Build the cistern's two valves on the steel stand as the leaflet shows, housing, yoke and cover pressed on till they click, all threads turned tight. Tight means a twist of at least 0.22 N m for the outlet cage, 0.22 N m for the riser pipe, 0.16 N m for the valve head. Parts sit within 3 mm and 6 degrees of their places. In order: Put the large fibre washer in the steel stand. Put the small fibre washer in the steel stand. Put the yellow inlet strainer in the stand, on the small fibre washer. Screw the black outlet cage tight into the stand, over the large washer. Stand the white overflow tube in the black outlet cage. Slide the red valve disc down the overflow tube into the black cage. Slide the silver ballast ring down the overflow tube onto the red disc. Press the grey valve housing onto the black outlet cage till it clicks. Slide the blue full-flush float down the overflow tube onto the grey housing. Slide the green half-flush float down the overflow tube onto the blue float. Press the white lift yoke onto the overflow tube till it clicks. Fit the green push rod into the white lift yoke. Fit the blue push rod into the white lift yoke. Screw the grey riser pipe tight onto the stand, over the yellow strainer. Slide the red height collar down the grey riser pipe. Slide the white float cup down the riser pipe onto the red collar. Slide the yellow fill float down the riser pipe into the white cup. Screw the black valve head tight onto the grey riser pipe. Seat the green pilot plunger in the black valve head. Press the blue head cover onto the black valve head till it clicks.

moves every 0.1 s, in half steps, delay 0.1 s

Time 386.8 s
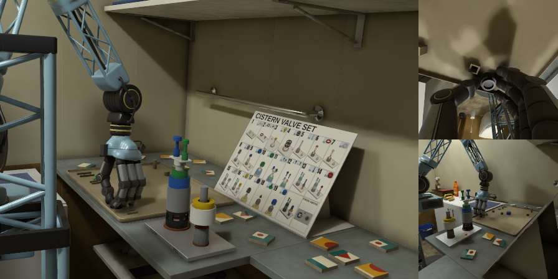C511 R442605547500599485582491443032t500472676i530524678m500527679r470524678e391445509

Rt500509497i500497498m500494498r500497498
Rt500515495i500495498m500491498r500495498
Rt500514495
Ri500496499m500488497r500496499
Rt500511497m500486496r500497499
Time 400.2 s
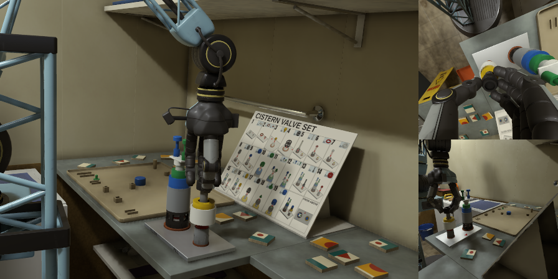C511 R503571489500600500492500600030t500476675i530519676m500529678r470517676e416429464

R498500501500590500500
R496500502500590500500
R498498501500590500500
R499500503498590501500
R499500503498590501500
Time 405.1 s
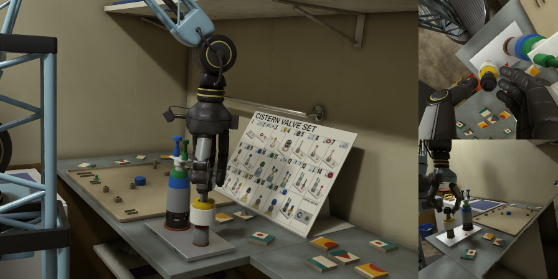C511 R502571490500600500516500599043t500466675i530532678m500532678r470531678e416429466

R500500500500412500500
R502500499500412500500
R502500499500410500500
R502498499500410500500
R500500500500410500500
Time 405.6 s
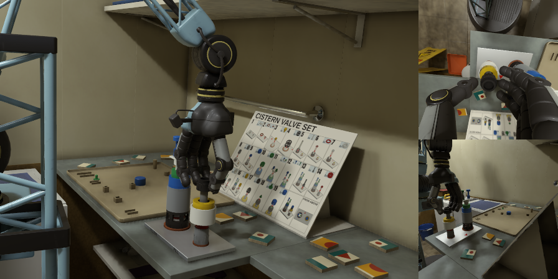C511 R503571490500600500435500576043t500466675i530532678m500532678r470531678e417429463

R500500500500410500500
R500500500501410502500m500499500
R503500501501412502500t500501500i500499500
R503500503500412500500t500500501
R501500502500430500500t500503501i500496500m500496500r500497501
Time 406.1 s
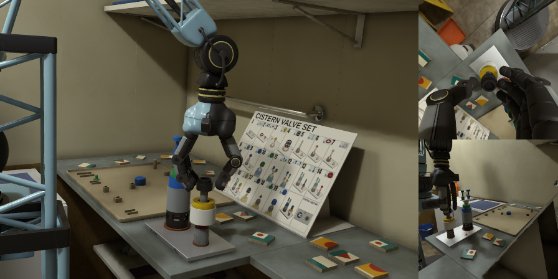C511 R503571490500600500400500507042t500466675i530531678m500531678r470531678e419429461

R500498500500462500500t500507500i500495500m500495500r500493500
Rt500505500i500495500m500495500r500496500
Rt500505500i500495500m500500499r500495500
Rt500505500i500495500m500500499r500495500
Rt500502500i500499500m500497499r500499500
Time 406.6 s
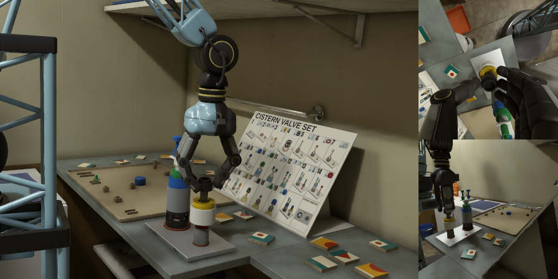C511 R503571490500600500402500482035t500472676i530525678m500530678r470525678e419429460

Rt500504498i500499499m500495499r500499499
Rt500508497i500498499m500492499r500498499
Rt500510496i500496498m500491498r500497498
R500500500t500509497i500497499r500497499
R500500500500520500500t500509497i500497499m500490498r500497499
R499500498500552500500
R499500498500578500500
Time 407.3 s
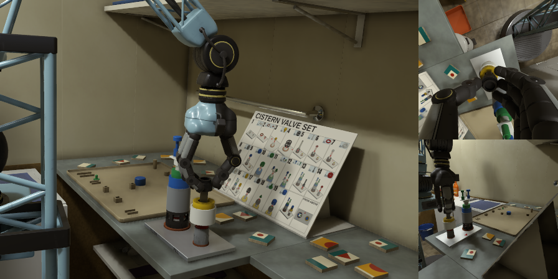C511 R503571490500600500401500487031t500475675i530520676m500529678r470521676e419429460

R499500498499590498500i500499500r500499500
R497500499499592498500
R497500499500590500500
R497500499500590500500
R497500499499590498500
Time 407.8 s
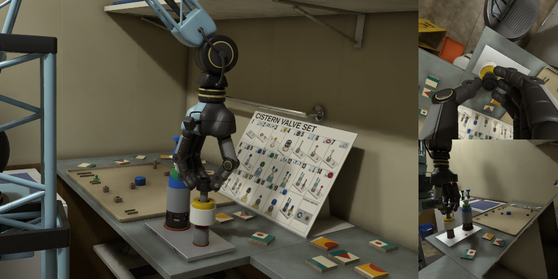C511 R503571490500600500418500558031t500475675i530519676m500529678r470519676e418429462

R497500499499590498500
R497500499500590500500
R498500501500590500500
R498500501500590500500
R498500501499590498500
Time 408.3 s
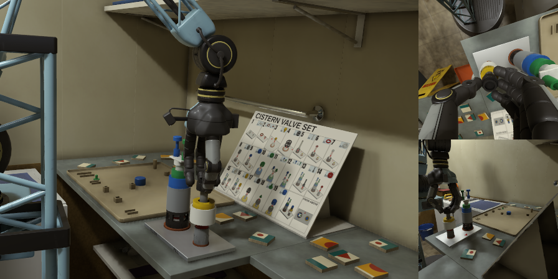C511 R503571489500600500484500599031t500475675i530519676m500529678r470519676e417429464

R498500501500590500500
R498500501500590500500
R498500501498590501500
R499500503498588501500i500499500m500489497r500499500
R499500503500590500500
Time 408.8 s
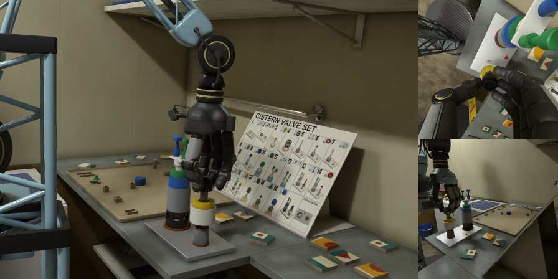C511 R502571490500600500559500581031t500475675i530519676m500529679r470519676e415429467

R499500503500592500500
R499500503500594500500e491504525
R501500502498594501500
R501500502498594501500
R501500502500596500500
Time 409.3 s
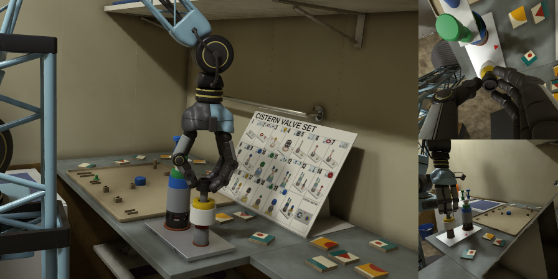C511 R502571490500600501598500520031t500475675i530518676m500529678r470518676e413430472

R501500502499596498500
R501500502499598498500
R501500502500598500500
R503500501500600500500
R503500501500600500500
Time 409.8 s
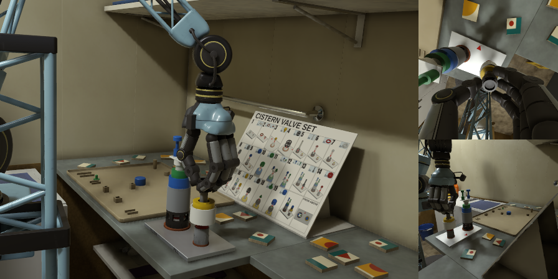C511 R502571491500600500574500433031t500475675i530518676m500529678r470518676e410432480

R503500501500576500500
R500500500500538500500
hold
hold
R500500500500500500500t500508498
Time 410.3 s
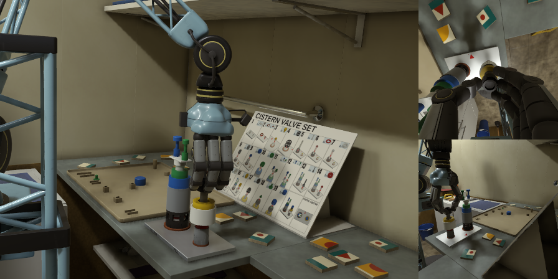C511 R502571491500600500531500405031t500475675i530518676m500529678r470518676e409434488

Rt500504499m500495499
Rt500499500m500500501
Ri500501500m500501500r500501500
Rt500499500
Rt500499500i500502500m500501499r500502500
Rt500498500i500503500m500501500r500503500
Rt500496500i500504500m500504500r500504500
Rm500503500
Ri500505501m500501500r500505501
Ri500505501m500498499r500505501
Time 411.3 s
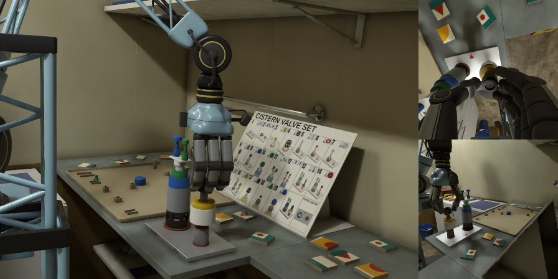C511 R502571491500600500531500405040t500471675i530522676m500534679r470522676e409435488

R501498497500474500500t500496500i500508501m500500499r500508501
R500500496500436500500m500500499r500506501
R502500495501408502500i500505501m500499500
R501500497501402502500r500502501
R500498500500402500500
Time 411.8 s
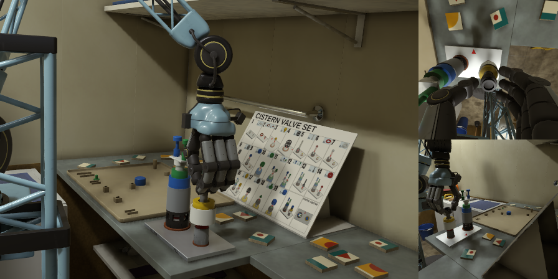C511 R502572490500600500563500423043t500467675i530530677m500533678r470530678e411433482

R499498498500402500500
R499500498500402500500
R500500500500404500500
R500500500501406502500
R500498500501406502500
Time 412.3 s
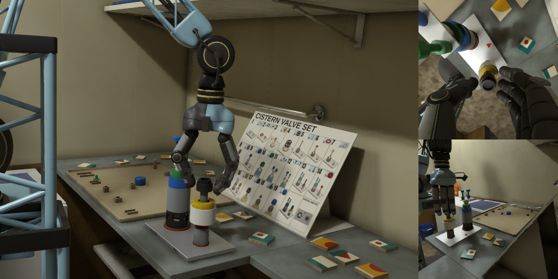C511 R503572490500600500600500498042t500466675i530531678m500532678r470531678e414430473

R500500500500406500500
R498500501500406500500
R497500499500408500500
R502500499501408502500
R502500499501408502500
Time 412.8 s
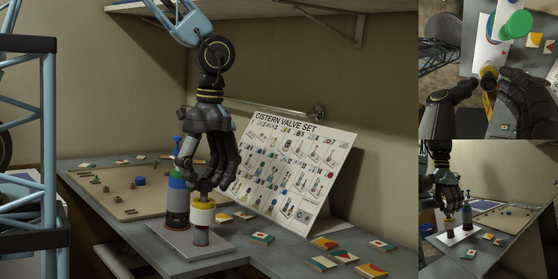C511 R502571490500600500569500573042t500466675i530531678m500532678r470531678e415429468

R500500500500410500500
R500500500500410500500
R500500500500410500500
R502500499500410500500
R499500498500412500500
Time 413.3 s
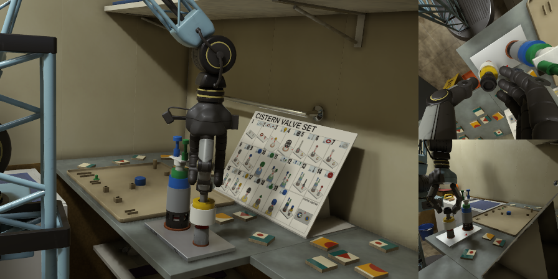C511 R503571490500600500495500600042t500466675i530531678m500532678r470531678e417429465

R500500500501412502500
R500500500501410502500
R502500499500410500500
R502498499502410499500
R503498501500410500500
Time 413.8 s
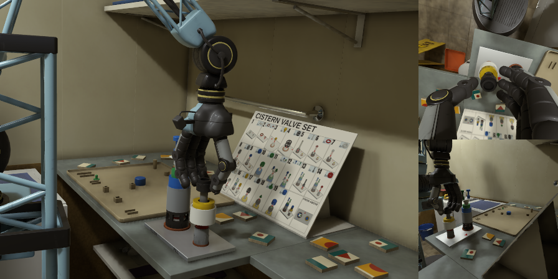C511 R503572490500600500426500567042t500466675i530531678m500532678r470531678e418429462

R503500501500410500500
R501500502500412500500t500503500i500498500m500499500r500498500
R501500502500414500500t500501500i500499500r500499500
R501500502500440500500t500504500i500495500m500495500r500495500
R501500502500472500500t500504500i500495500m500492500r500495500
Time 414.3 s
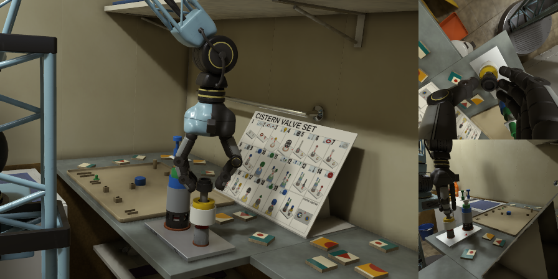C511 R503571490500600500400500495040t500468675i530530678m500531678r470530678e419429460

Ri500495500m500501500r500495500
Rt500504501i500495500r500495500
Rt500504501i500496500m500502500r500496500
Rt500504500i500497500
R499500498t500502500i500499500m500498500
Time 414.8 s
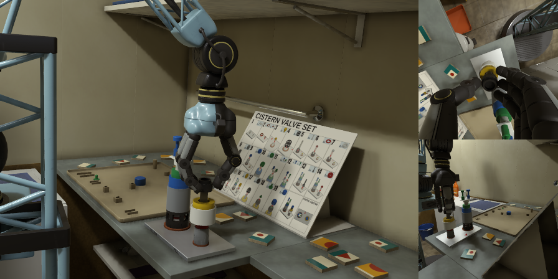C511 R503571491500600500402500482036t500473676i530523678m500531678r470523678e419429460

Rt500505498i500497499m500495499r500497499
Rt500509497i500495499m500493499r500495499
R500500500500502500500t500511496i500495498m500493498r500494498
R499500498500528500500t500511497i500496499m500492499
R499500498500562500500i500497499m500492498r500497499
R497500497500584500500t500510497m500491498
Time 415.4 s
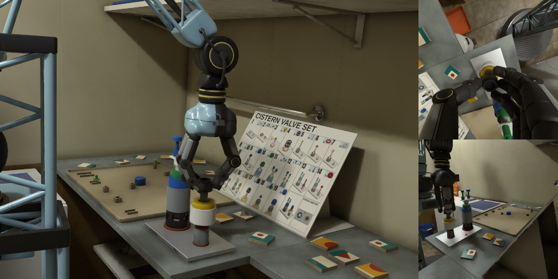C511 R504571490500600500401500489031t500476675i530518676m500530678r470517676e419429460

R497500497500590500500r500498500
R497500497500592500500i500499500m500490498
R496500500500592500500
R496500500500592500500i500499500
R496500500500590500500
